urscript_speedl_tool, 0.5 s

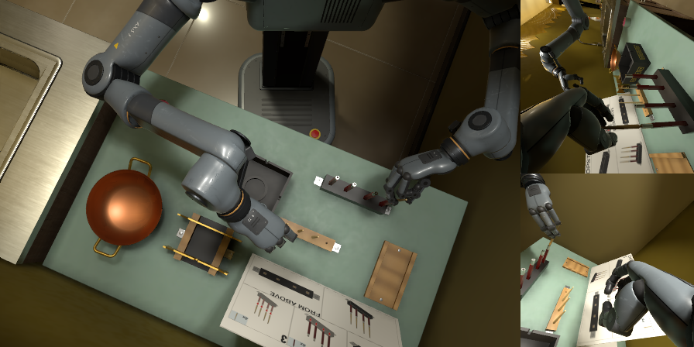R 26 872 26, 12 99 -9, 75 -14 -64, 4, tips 17 32 108, 25 60 109, 6 44 75, -13 40 67. L 320 943 99, -15 67 -73, 99 16 -6, 20, tips 16 -28 123, 25 -65 125, 6 -65 125, -13 -40 67. Base. Camera 1159, 0 99 16, 100 0 0

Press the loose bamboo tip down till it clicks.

speedl(in_tool([0.000, 0.000, 0.000, 0.00, 0.00, 0.00]), a=5) # right
rq_move(246) # right
set_thumb([0.000, 0.000, 0.000]) # right
set_index([0.000, 0.000, 0.000]) # right
set_middle([0.000, 0.000, 0.000]) # right
set_ring([0.000, 0.000, 0.000]) # right
speedl(in_tool([-0.072, -0.016, -0.066, 0.00, -0.02, 0.00]), a=5) # left
rq_move(200) # left
set_thumb([0.000, 0.000, 0.000]) # left
set_index([0.000, 0.000, 0.000]) # left
set_middle([0.000, 0.000, 0.000]) # left
set_ring([0.000, 0.000, 0.000]) # left
set_base([0.000, 0.000, 0.000])
